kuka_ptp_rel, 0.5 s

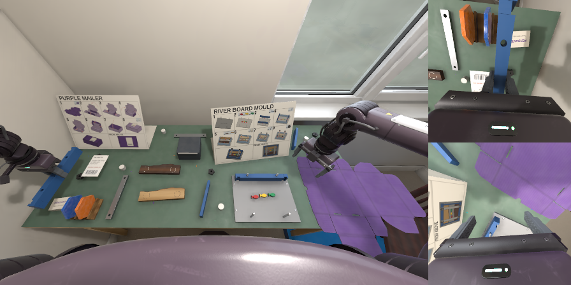R joints 100 72 -116 98 -73 1 -7, 439 -406 133, 0 0 -100, -85 -53 0, 110. L joints 98 85 -109 69 -79 5 74, 380 630 150, 0 0 -100, 0 100 0, 22. Torso joints 746. Base. Head 0 52. Camera 130 2 690, 61 0 -79, 0 -100 0

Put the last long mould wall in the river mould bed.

R: PTP_REL {A1 0.10, A2 -0.17, A3 0.08, A4 0.36, A5 -0.22, A6 -0.16, A7 0.51}
L: PTP_REL {A1 -0.26, A2 -0.27, A3 -0.19, A4 -0.79, A5 0.31, A6 0.47, A7 -0.48}
L: GRIP(9.1)
SET_base({forward -12.2, left -132.1, turn_left 0.01})
